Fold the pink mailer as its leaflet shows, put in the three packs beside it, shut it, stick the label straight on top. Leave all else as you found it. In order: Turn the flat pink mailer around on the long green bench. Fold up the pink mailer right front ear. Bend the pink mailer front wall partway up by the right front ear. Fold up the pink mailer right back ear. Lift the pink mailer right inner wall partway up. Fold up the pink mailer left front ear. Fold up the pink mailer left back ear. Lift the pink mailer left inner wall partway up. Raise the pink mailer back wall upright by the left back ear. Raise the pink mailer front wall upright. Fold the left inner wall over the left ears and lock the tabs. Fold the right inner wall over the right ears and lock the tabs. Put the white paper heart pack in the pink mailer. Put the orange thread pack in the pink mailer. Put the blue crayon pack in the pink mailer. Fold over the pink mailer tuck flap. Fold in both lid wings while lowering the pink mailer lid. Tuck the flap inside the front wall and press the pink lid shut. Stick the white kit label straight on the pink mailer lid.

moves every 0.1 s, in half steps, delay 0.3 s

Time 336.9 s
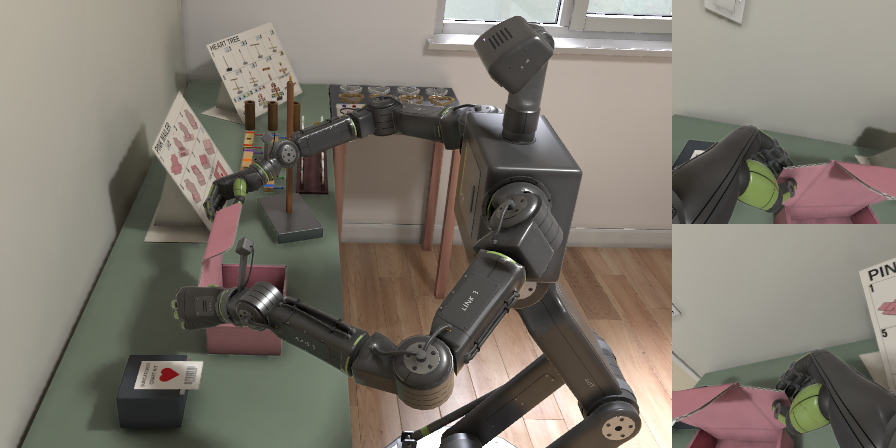C529 R442701612486553416401500516003t516542621i521559624m504560624r488563622l473565609e538664685 L442702532485553583598500518008t516464622i521442624m504439625r488437621l472434610e541680459

Rt502518493i500489497m500494498r500495500l500494500 Lt500496501i500505500m500506500r500505500l500506500
Ri500491497 Lt500496500i500505500m500506500r500505500l501506500
Ri499493498m501495499r500496498l500498500 Lt500495500i500505500m500505500r500505500l500506500
Ri499492497m501495498r500495498 Lt500494500i500505500m500505500r500505500l500506500
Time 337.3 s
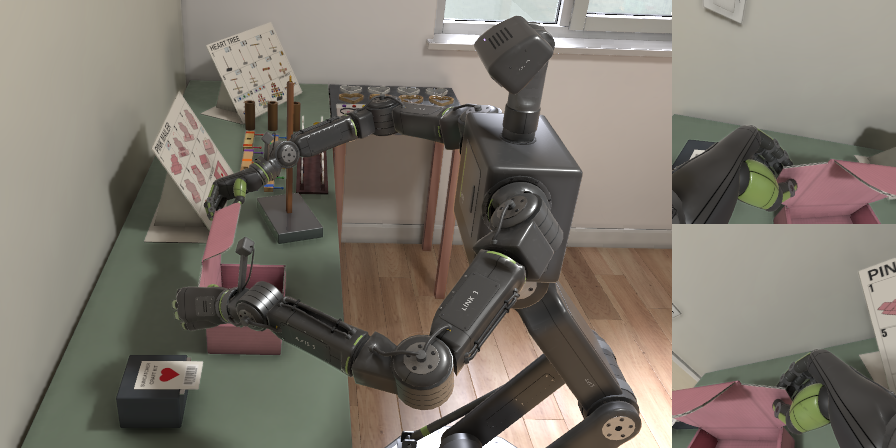C529 R441701613486553416401500516002t516541621i521558624m504559624r488559622l473560609e538664685 L442702532485553583598500518009t515466624i521442625m504442625r488440621l472440610e541680459

Rt502513495l500499500 Lt500498500m500501500r500506500
Ri500491497m500495498r501498499l500498500 Lt501491497i500504498m500503498r500507500l500504499
R503500500500502500500t502514494m500495498 L503498500500498500500t502482492i499508496m500505496r500503499
R506502500503508500500m500494498 L507500502499492499500t503476489i499510495m500507496r501504498e502494496
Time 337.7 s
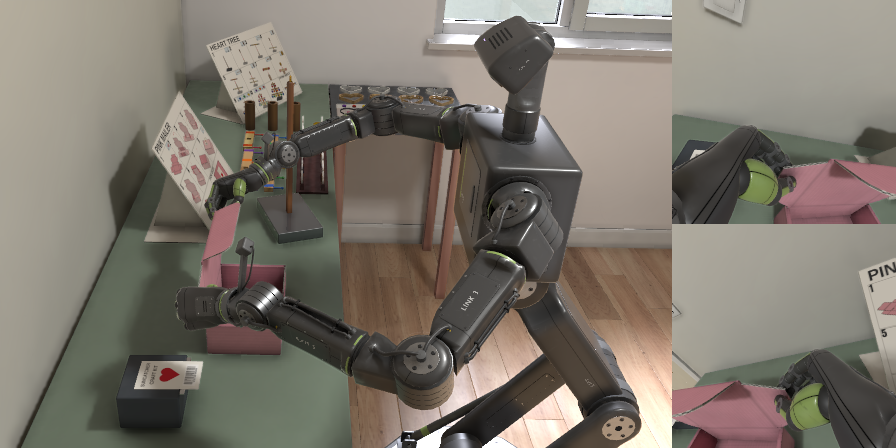C529 R441701613486553416401500516000t516543621i520556624m504558624r487557621l473558609e538664685 L442702532485553583598500518001t515463625i521447626m504447626r488446622l472446610e541680459

R511500498501514499500t501514494i499490496r500499500 L511500500500486500500r501504498e507498493
R520502495499514499500 L514500500500484500500t502477490i499511495m501507497r501503499l501501500e511508495
R519502494500516500500t501515494l500499500e515524508 L515500502500482500500e511518500
R516502496500518500500 L514500503501482499500r500504498
